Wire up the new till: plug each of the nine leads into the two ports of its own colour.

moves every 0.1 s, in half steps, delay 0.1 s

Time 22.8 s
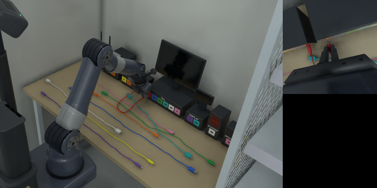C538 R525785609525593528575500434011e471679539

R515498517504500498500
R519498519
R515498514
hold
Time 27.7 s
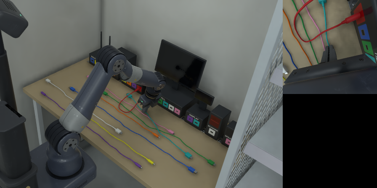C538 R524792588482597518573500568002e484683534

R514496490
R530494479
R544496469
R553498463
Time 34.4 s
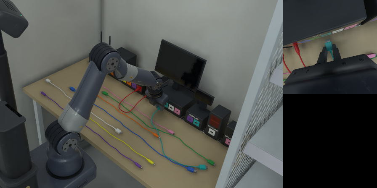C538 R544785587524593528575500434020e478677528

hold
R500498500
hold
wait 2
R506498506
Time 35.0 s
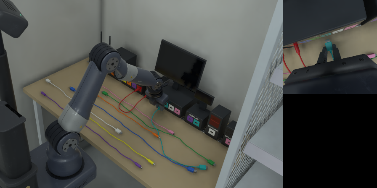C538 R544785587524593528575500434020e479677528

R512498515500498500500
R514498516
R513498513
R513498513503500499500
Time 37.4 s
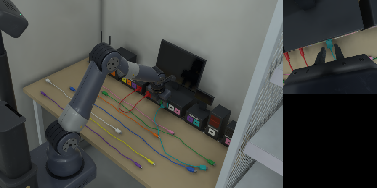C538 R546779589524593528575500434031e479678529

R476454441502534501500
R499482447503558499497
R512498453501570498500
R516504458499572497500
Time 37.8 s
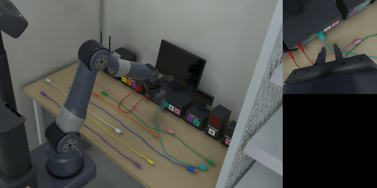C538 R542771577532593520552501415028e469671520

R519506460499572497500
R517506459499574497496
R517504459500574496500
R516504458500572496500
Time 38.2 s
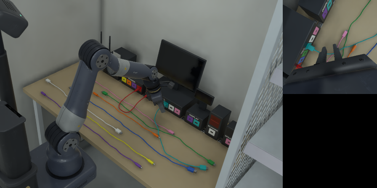C538 R546773569540592500501499400024e470671522

R516504458499572497500
R513508458499570497500
R514518464499558497500
R514528471500538500497
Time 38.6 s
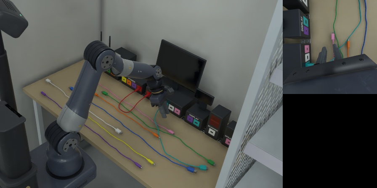C538 R549774560537591479451500413024e474674525

R514532478500520500500
R512528489
R506518494
hold
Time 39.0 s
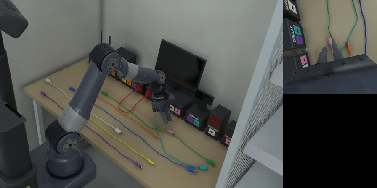C538 R552781556534591474440500420021e479678528

hold
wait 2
R504512493500504500500
R510526488500508500500
R514536485500508500500
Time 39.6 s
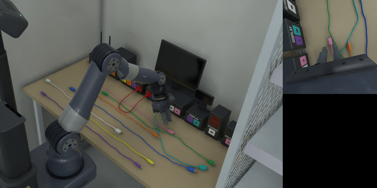C538 R553782556533591474439500420021e480678528

R517538485500508500500
R513534487
R508524491500502500497
R502512494
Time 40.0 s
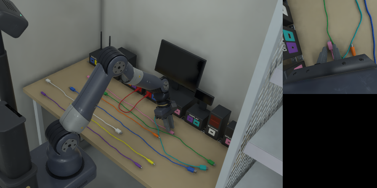C538 R556791553532591472435499424021e486683530

hold
R499500497500498500497
hold
R500500500500500500497
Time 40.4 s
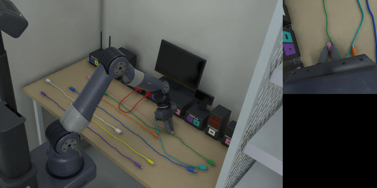C538 R556791552532591472435499424015e486683530

hold
hold
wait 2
R498480499501500498496
R500456500501498498504
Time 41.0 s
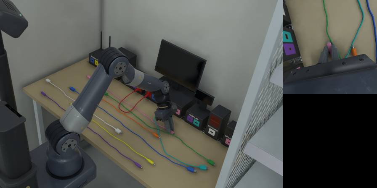C538 R557791552532591472435499424013e486682530

R510438492500484500500
R523434484500466500500
R539446473500448500500
R549464465500436500500
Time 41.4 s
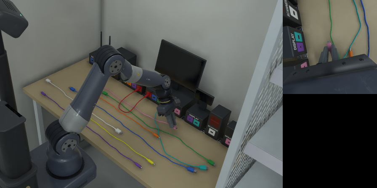C538 R559780551535591477446500416013e482678525

R556474462500430500500
R554476464501428498500
R552484464501430498500
R549490465500432500500
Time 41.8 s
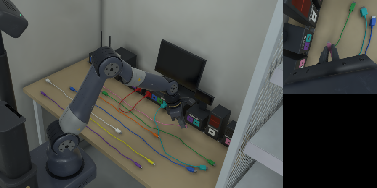C538 R570774544542591497493500400013e481675516

R549496465498430499500
R547502464498428499500
R547506464500428500500
R547508468500432500500
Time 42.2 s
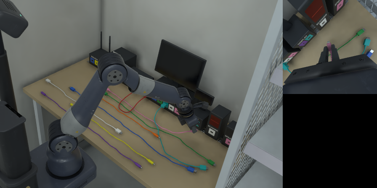C538 R581773536538591518543500410013e488677508

R545520489498448499500
R543530511498466499500
R535532523500484500500
R524526522501494498500
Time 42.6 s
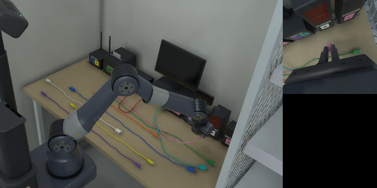C538 R592778535527591531574501433013e502688505

R509514515
R501504506
hold
hold
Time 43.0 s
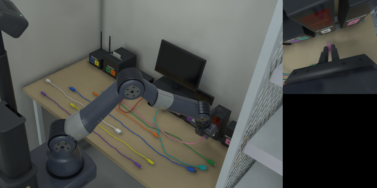C538 R595781537527591532575500434013e504690506

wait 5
R514500493500500500490
R533502483
R543504478
R546506477
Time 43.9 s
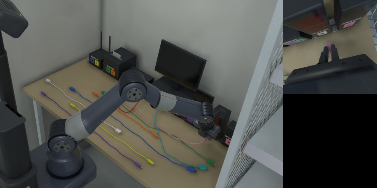C538 R599782535527591532575501434013e506692506

R547506478
R549504477
R547504476
R545504479
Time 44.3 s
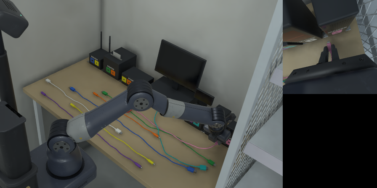C538 R610783530527591532575501434013e513700504

R540504490
R534502503
R524500511501500498500
R516498515
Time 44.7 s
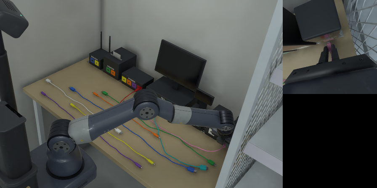C538 R619784529527591532575501434013e520712503

R516500520502500497500
R518500524503500495500
R516500523
R511500516
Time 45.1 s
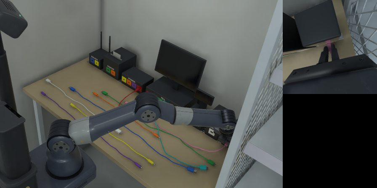C538 R620784530526591532575501434013e522715504

R505500508502500497500
R496500500501500498500
R494500498
hold
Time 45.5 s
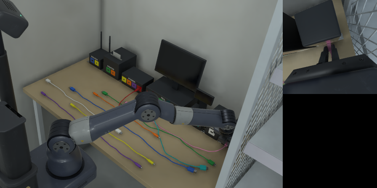C538 R620784530527591532575500434013e521714504

hold
R499498504
R503500509499500502511
R503500509500500500500
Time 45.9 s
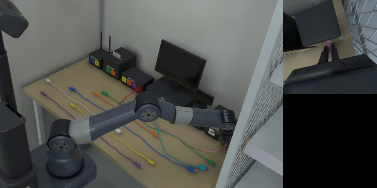C538 R620784530527591532575501434013e521713504

R501500506
hold
R497494498
R489478491
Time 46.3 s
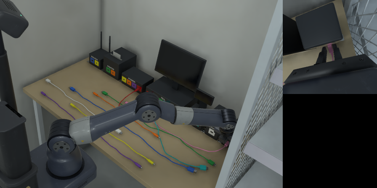C538 R620784531527591532575501434024e522715504

R480458480
R462438459500504500500
R446436444500510500500
R430456438499534502500
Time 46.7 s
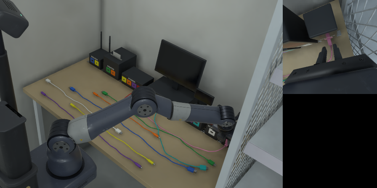C538 R615775525528591531574501433024e517706502

R419486438498560503503
R417502444498572503500
R421508446497572505500
R419510448497574505500
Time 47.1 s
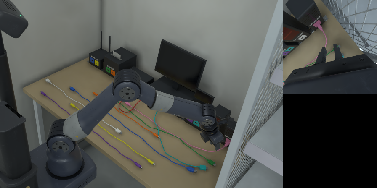C538 R597772510537592513532500405027e498683499

R421512449500574504500
R437520457500560504500
R458530466500546504500
R486534481499526502500
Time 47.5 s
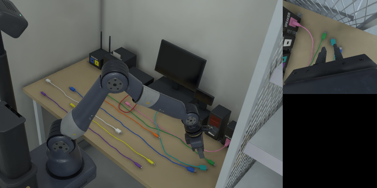C538 R584775502537593497492500400027e490678499

R503532492
R507520497
hold
hold
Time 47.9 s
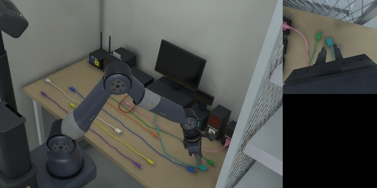C538 R584781500537593494484500401027e492679499

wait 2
R504514500502498501500
R511530498
R516540498
R516540498500498500500
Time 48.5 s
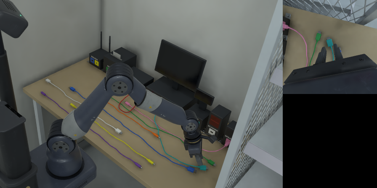C538 R585784500536593495485500401027e495681499

R513536499
R509526497500500500473
R504512498
R500504500
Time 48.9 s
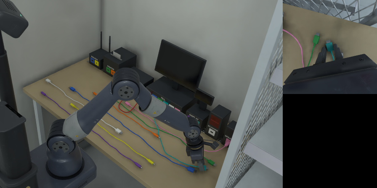C538 R588792499536593495486500401026e500685499

hold
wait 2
R497478501
R496454507500496500500
R490438530500484500500
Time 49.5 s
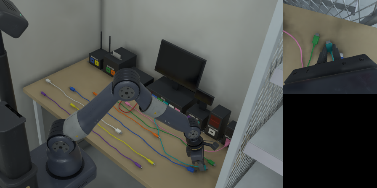C538 R588791499536593495485500401020e500685499

R484434558500468500500
R476450592500448500500
R473472616500434500500
R471486626501428498500
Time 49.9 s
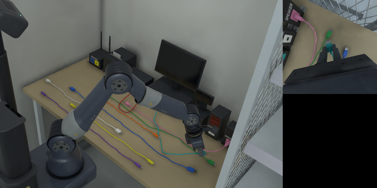C538 R585778511536593503509500400020e492679502

R468494630503426499500
R472504625502430501500
R477512616502436501500
R492522593502454501500
